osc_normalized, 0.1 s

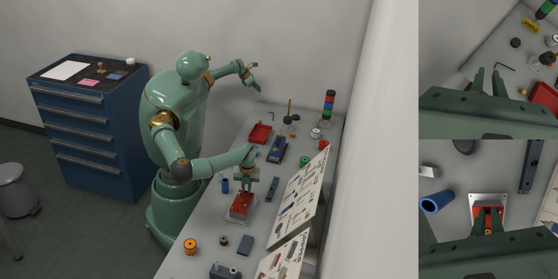R 497 -254 68, 0 0 -100, 98 21 0, 13. L 341 528 151, 59 27 -76, 42 -91 1, 19. Base. Camera 789 -1327 1157, -32 74 -59, 93 37 -4

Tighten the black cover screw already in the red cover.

[0.000, 0.000, 0.000, 0.000, 0.000, 0.000, 0.57, 0.000, 0.000, 0.000, 0.000, 0.000, 0.000, 0.66, 0.000, 0.000, 0.000]
